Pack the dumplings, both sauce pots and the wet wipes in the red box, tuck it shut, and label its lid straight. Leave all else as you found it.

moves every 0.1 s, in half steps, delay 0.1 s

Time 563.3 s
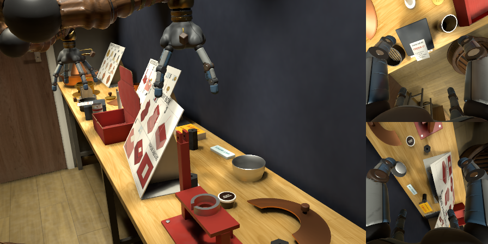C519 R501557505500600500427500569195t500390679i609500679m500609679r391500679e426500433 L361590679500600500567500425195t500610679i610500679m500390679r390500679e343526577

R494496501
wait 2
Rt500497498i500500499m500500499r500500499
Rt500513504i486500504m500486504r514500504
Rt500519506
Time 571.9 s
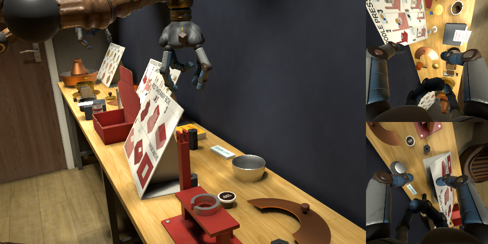C519 R501556505500600500427500569014t500440678i545500679m500474614r455500679e426500432 L388543701528593523456534417015t500560679i585500679m500526614r415500679e286532648

L488512497503512506500e491496509
L490508499502510504500e495496507
L492506499500506504500e497496506
L492504499500504502500
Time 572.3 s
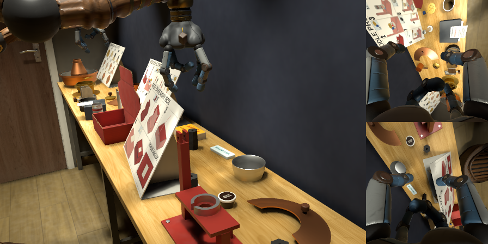C519 R501556505500600500427500569014t500440678i545500679m500474614r455500679e426500432 L387546700526594523447534423015t500560679i585500679m500526614r415500679e283532650

hold
L496498500500500500500
hold
hold
hold
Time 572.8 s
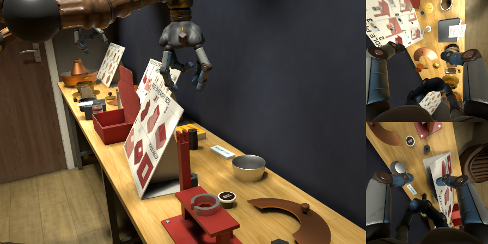C519 R501556505500600500427500569014t500440678i545500679m500474614r455500679e426500432 L386547700525594523445533423015t500560679i585500679m500526614r415500679e283531650

B502495494
B506486483
B510475471
B513465461
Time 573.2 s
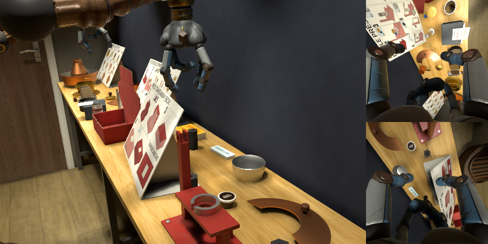C519 R502555500501600500429501570014t500440678i545500679m500474614r455500679e427500428 L391547697527594522443533425015t500560679i585500679m500526614r415500679e289531649

B516456451
B518450443
B519446439
B519445438
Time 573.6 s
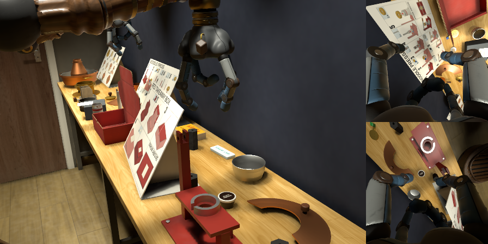C519 R517557452500600500442500581014t500440678i545500679m500474614r455500679e429500399 L441547665529594517431533435015t500560679i585500679m500526614r415500679e324531638

B518446438
B517449441
B516454448
B514462456
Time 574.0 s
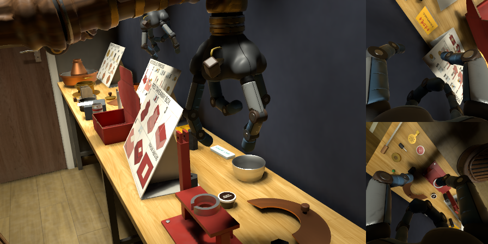C519 R522557397500600500457500590014t500440678i545500679m500474614r455500679e426500361 L486547621532594512421533449015t500560679i585500679m500526614r415500679e367532615

B510472466
B507482479
B503493491
hold
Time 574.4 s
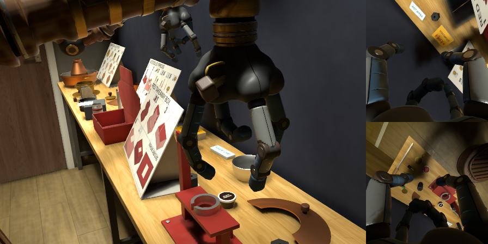C519 R521557371500600501465499594014t500440678i545500679m500474614r455500679e421500340 L504547597532594510417533456015t500560679i585500679m500526614r415500679e389532599

hold
hold
hold
hold
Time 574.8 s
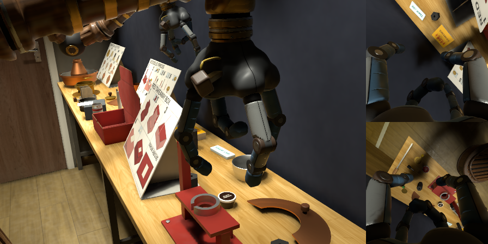C519 R520556373501600500465500594014t500440678i545500679m500474614r455500679e421500340 L504547599533594509417533456015t500560679i585500679m500526614r415500679e389532599

hold
hold
hold
hold
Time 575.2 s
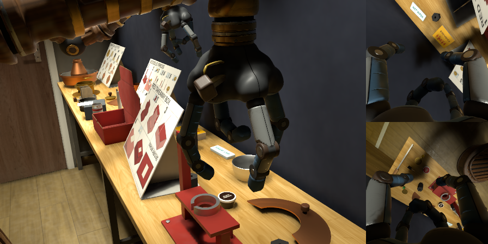C519 R520557372500600500465500594014t500440678i545500679m500474614r455500679e421500340 L504547597533594509417533456015t500560679i585500679m500526614r415500679e390531599

Lt500487500
Lt500493504
Lt500490502
Lt500490501
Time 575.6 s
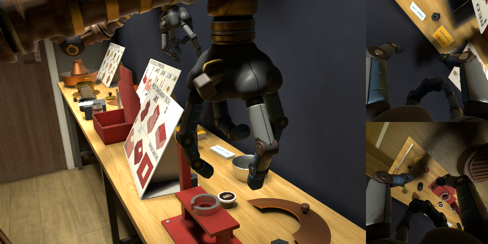C519 R520556372500600500465500594014t500440678i545500679m500474614r455500679e421500340 L504547598533594509417533456007t500552681i585500679m500526614r415500679e390531599

Lt500488500
Lt500488500
Lt500487499
Lt500486497
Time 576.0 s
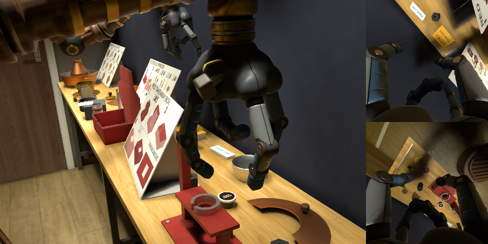C519 R520556372500600500465500594014t500440678i545500679m500474614r455500679e421500340 L504547598533594509417533456000t500537681i585500679m500526614r415500679e390531599

Lt500485496
Lt500485495
Lt500485495
Lt500486494
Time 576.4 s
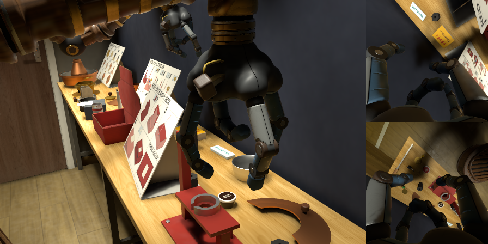C519 R520556372500600500465500594014t500440678i545500679m500474614r455500679e421500340 L504547598533594509417533456000t500520677i585500679m500526614r415500679e390531599

Rt500512501 Lt500483490
Rt500506504 Lt500483489
Rt500510502 Lt500483488
Rt500510502 Lt500484487
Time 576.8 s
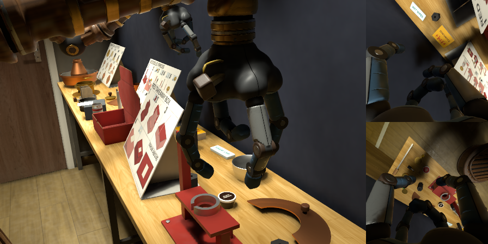C519 R520556372500600500465500594007t500448680i545500679m500474614r455500679e421500340 L504547598533594509417533456000t500498666i585500679m500526614r415500679e390531599

Rt500512500 Lt500486488
Rt500513500 Lt500491490m500501500
Rt500514498 Lt500494492
Rt500515497 Lt500495493
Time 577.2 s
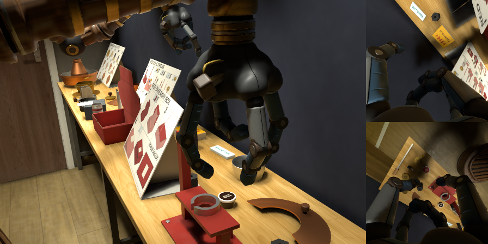C519 R520556372500600500465500594000t500461682i545500679m500474614r455500679e421500340 L504547598533594509417533456000t500484654i585500679m500524613r415500679e390531599

Rt500516496
Rt500516495
Rt500515494
Rt500515493
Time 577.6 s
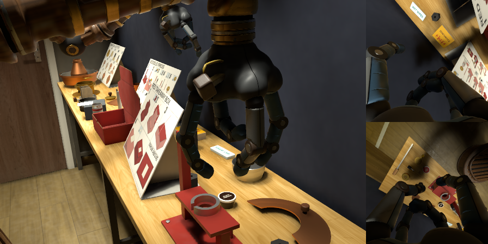C519 R520556372500600500465500594000t500484676i545500679m500474614r455500679e421500340 L504547598533594509417533456000t500483651i585500679m500524612r415500679e390531599

Rt500515493
R498502502t500514493 L496504502
R498522502t500514492 L496526502499500506500
R498548502t500514491 L496556504495498513500
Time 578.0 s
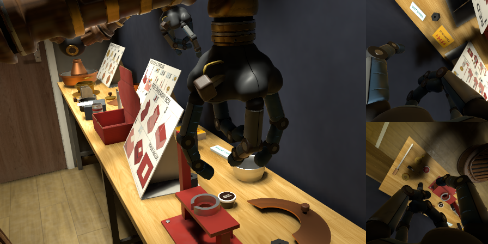C519 R520557372500600500465500594000t500503667i545500679m500474614r455500679e421500340 L504548598532594509417533456000t500483651i585500679m500524612r415500679e389532599

R500578502t500513490 L497590506494498519500
R502600504t500510492 L493616511492498525500
R503612506t500509492e501538528 L493628511493498527500e519494490
R502614504 L493630509492498525500e525488489
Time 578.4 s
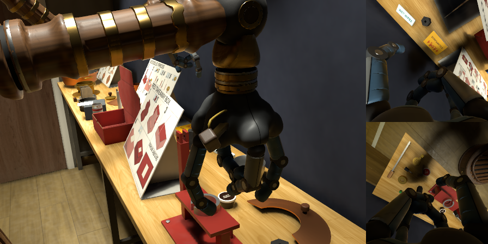C519 R521576373500600501465499594000t500512662i545500679m500475613r455500679e420507344 L503570599516599504413516453000t500483651i585500679m500524612r415500679e391532596

R502614502500498498500 L493628509494498521500e527490485
R500614504t500508492 L495628507496500517500e528492481
R500610504 L494626505497500508500e522498478
R502602502498500498500t500507492 L496620502498500502500e516502476
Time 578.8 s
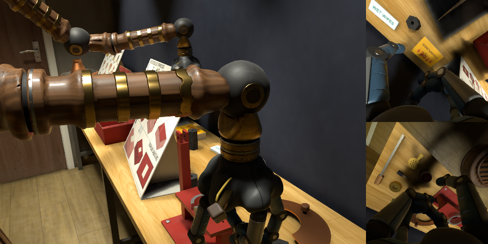C519 R522602373499600501464499593000t500514659i545500679m500475613r455500679e420515351 L502599600500600500412500452000t500483651i585500679m500524612r415500679e396531593

R500578502 L496594500
R498552502 L496562502
R498524502 L498530500
Rt500505494
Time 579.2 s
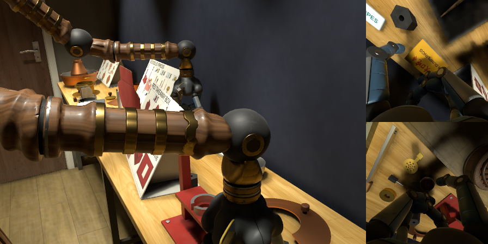C519 R523618373499600500464499593000t500516656i545500679m500477613r455500679e422521357 L502617601499600499412499452000t500483651i585500679m500524612r415500679e398531589

hold
Rt500505494
Rt500505494
Rt500505494
hold
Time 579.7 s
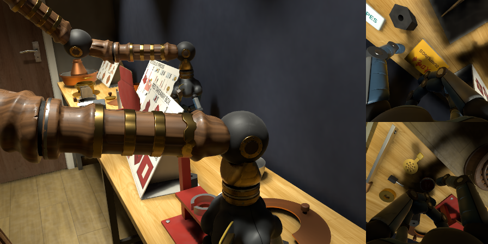C519 R523618373500600500464500593000t500517652i545500679m500476612r455500679e422521357 L502618600500600500412500452000t500483651i585500679m500524612r415500679e398532589

R498496500
Rt500504496 L498498500
Rt500504497
Rt500504497
Rt500504497
R498508500t500505495 L496508502t500495495
R496528498t500505494 L496528500
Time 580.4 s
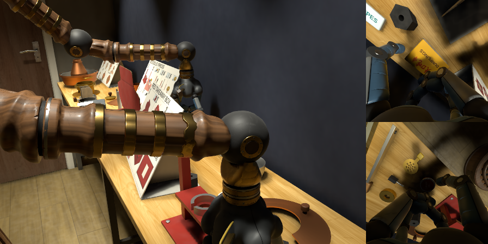C519 R523618373500600500464500593000t500516654i545500679m500476613r455500679e422521357 L502618600500600500412500452000t500483651i585500679m500524612r415500679e398532589

R494542499 L496544500
R496546498 L498548500
R496540502t500505494 L498540500
R496530502t500505495 L496530500
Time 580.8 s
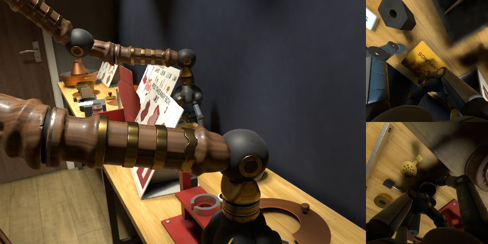C519 R522626373499600500464500593000t500517653i545500679m500476612r455500679e424523361 L502626600500600499412500452000t500483651i585500679m500524612r415500679e401531587

R496516500t500504496 L496518500
L496506500
Rt500504497
R498498502t500505496
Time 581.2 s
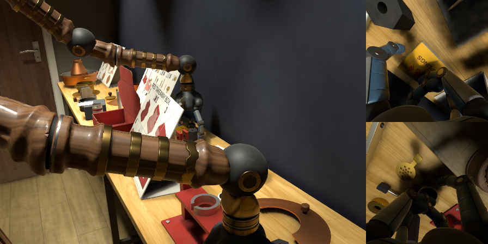C519 R522631373500600500464500593000t500517653i545500679m500476612r455500679e424524363 L502631600500600500412500452000t500483651i585500679m500524612r415500679e402531585

Rt500505494
Rt500505495
Rt500504494 Li489500501r511500501
Rt500505495 Li491500501r509500501
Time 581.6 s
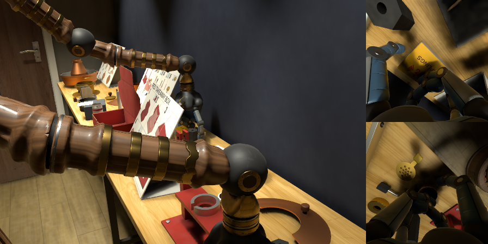C519 R523631373500600500464500593000t500517652i545500679m500476612r455500679e424525363 L502631600500600500412500452000t500483651i585500679m500524612r415500679e402531585

Li491500501r509500501
Rt500504496 Li492500501r508500501
Rt500504496 Li492500501r508500501
Rt500504497 Li492500501r508500501
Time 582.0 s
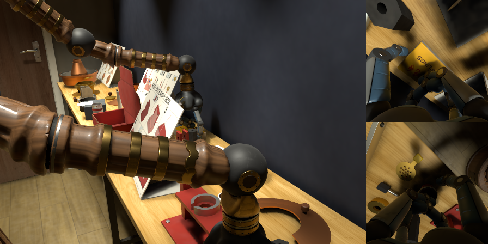C519 R523631373500600500464500593000t500517653i545500679m500476612r455500679e424525363 L502631600500600500412500452000t500483651i574500680m500524612r425500680e402531585

Rt500505496 Li492500500r509500500
Rt500505494 Lt500496496i492500500
Rt500505495 Lt500496497
Rt500504494 Lt500496498
Rt500505494 Lt500496498
Rt500504495 Lt500496497
Rt500504496
